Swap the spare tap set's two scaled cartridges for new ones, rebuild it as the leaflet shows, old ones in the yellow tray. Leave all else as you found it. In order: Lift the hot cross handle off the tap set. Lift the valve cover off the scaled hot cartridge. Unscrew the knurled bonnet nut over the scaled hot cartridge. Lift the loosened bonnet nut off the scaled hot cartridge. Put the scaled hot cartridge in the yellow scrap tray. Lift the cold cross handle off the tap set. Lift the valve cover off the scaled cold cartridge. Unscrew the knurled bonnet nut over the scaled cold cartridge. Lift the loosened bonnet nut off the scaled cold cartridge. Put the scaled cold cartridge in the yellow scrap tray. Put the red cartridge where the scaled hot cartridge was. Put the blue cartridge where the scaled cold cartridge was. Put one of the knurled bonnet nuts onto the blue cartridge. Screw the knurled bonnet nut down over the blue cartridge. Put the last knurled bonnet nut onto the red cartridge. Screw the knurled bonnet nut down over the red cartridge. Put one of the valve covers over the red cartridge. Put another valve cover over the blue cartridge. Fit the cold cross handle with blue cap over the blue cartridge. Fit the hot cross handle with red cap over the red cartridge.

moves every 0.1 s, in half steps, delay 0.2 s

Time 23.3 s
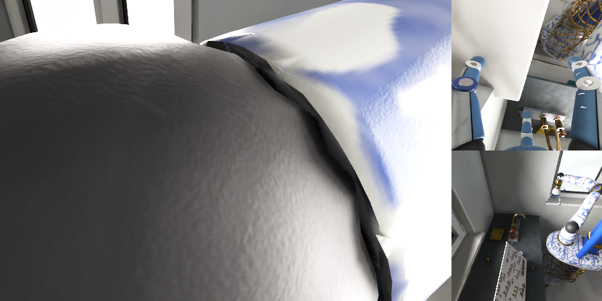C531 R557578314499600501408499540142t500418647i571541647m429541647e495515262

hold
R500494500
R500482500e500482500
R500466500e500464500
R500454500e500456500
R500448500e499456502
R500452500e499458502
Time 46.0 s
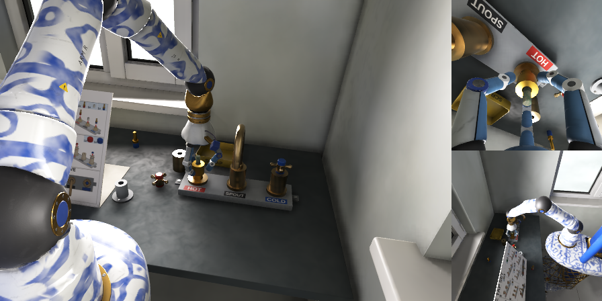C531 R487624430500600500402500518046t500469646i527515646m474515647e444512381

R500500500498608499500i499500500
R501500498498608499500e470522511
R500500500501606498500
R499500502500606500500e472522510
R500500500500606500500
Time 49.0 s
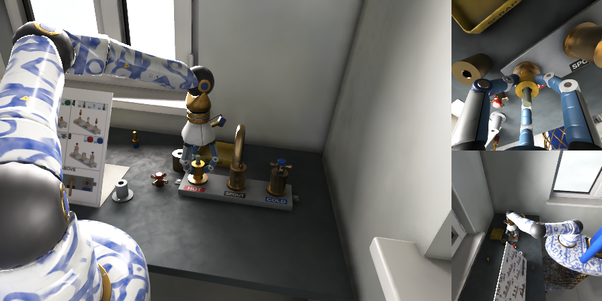C531 R487624430500600500548500412030t500478646i520512646m480511646e421537389

R500496500500390500500
R500498500500392500500e512478495
R500496500500392500500
R500496500499392502500e515478495
R500498500499392502500
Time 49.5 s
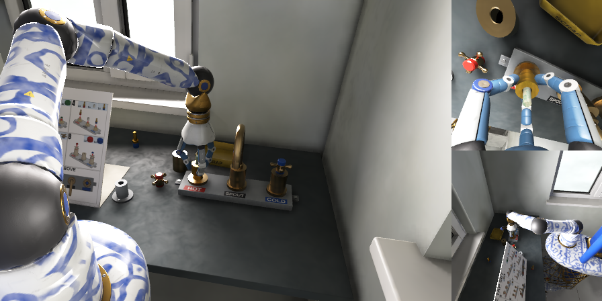C531 R487624430500600500600500497030t500477646i520512646m480511646e424530388

R500496500500392500500e518476495
R500496500502392501500
R500496500499390502500e522476493
R500496500499392502500i477484486m528487484
R500496500500392500500e521476492
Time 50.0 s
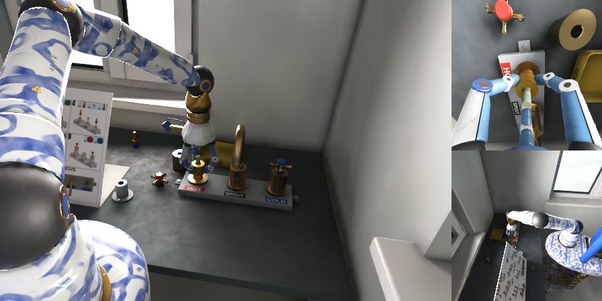C531 R487624430500600500545500590029t500477646i520512646m480511646e429524386

R500496500502392501500
R499496502499392502500e524478491
R500496500499392502500
R498496499500392500500
R498496499500392500500e523480489
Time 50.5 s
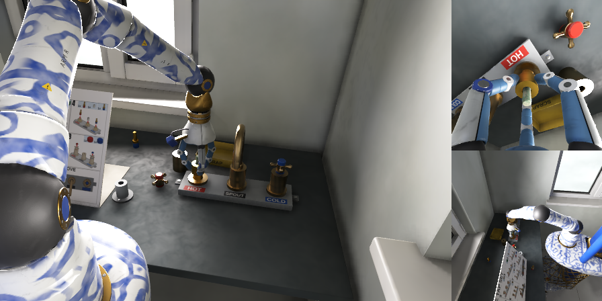C531 R487624430500600500446500584029t500477646i520511646m481511646e437518384

R498496499499392502500
R498496499499394502500t500515493i481489490m521489489
R498496499500392500500t500505498i493496497m507496497e528482490
R498496499502398501500t500499500i501500500m499500500
R500496500500438500500t500499500i501500500m499501500
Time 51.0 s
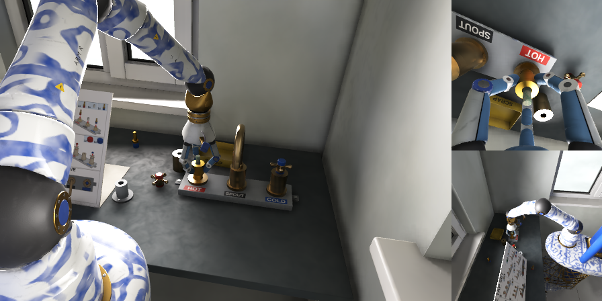C531 R487624430500600500400500507030t500477646i521512646m480511646e444512381

R500498500500486500500t500499500i502501500m499502500
R500498500500542500500t500498500m499502500e485508505
R501500498500588500500t500495500i504502500m495503500
R500500500500606500500t500495500i504503500m495503500
R500500500500608500500e465520512
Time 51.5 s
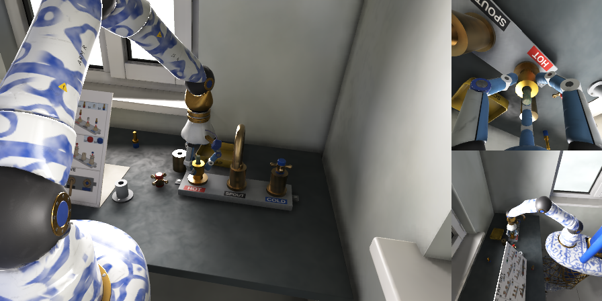C531 R487623430500600500401500513038t500473646i524513646m477513647e444512381

R500500500500608500500
R498500499498608499500
R501500498498610499500e470522511
R500500500500608500500
R500500500500606500500e472524510
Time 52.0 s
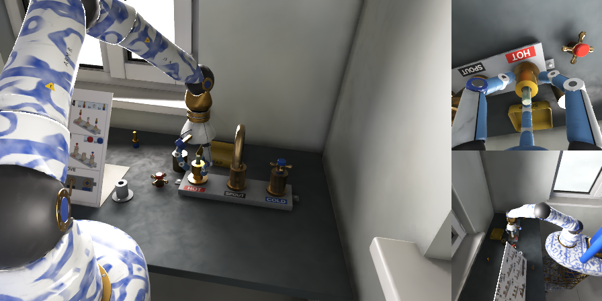C531 R487623430500600500461500592046t500469646i527516647m473516647e435518384

R501500498501606498500
R500500500501608498500
R500500500500608500500e478528510
R500500500500610500500
R499500502500608500500
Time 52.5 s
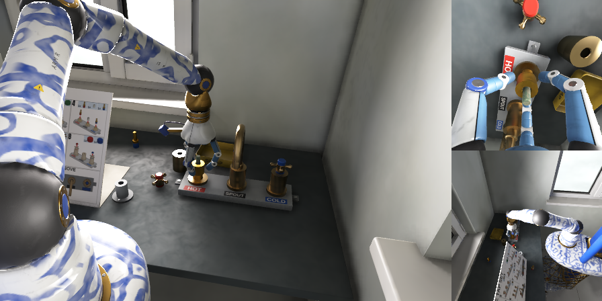C531 R487623430500600500559500581046t500469646i527516647m473516647e429525386

R500500500500608500500e482526508
R501502498501606498500
R501502498501608498500
R500500500500608500500e485526505
R500500500500608500500
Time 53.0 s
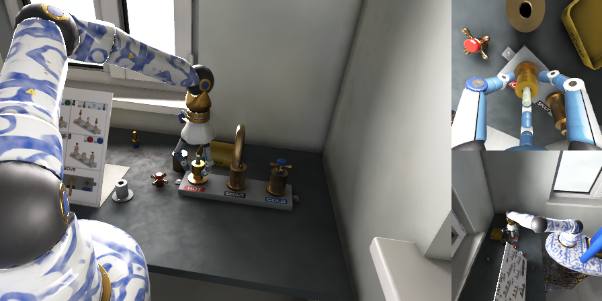C531 R487624430500600500599500490046t500469646i527516647m473516647e424531388

R500500500500608500500t500502500i498499500m503498500e486524504
R501498498500606500500t500504500i496498500m505497500
R500500500500608500500e489522504
R497500500501610498500t500504500i496497500m505497500
R500500500500602497500t500504500i496497500m505497500
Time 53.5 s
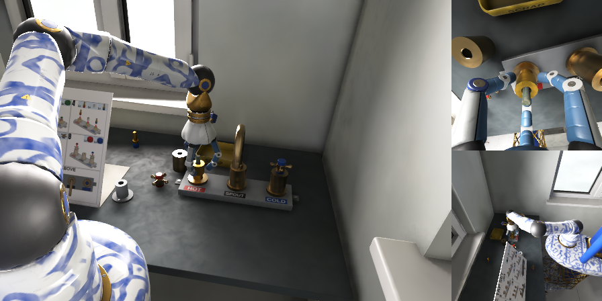C531 R487624430499600500543501409039t500472646i524514647m477513647e421537389

R501500498500562500500t500504501i496497500m505497500e493514502
R500500500500522500500t500504501i500501500m501499500
Rt500507497i490496496m510493495
Rt500515492i480490489m520487488
R501500498500492500500t500520489i472485483m527482482
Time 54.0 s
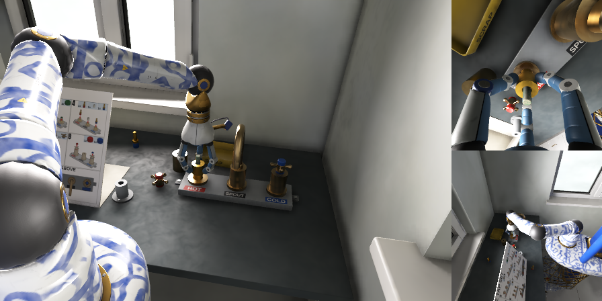C531 R487624430500600500495500400033t500476647i522512647m480513647e419540390

R500498500500454500500t500514494i480490490m520487489
R500498500499412502500t500513494i482491491m519488490
R500498500499394502500t500514494i481489491m521488489e510482498
R500498500500392500500t500517492i479487488m524487486
R500498500500392500500t500518491i477486487m527486484e510478495
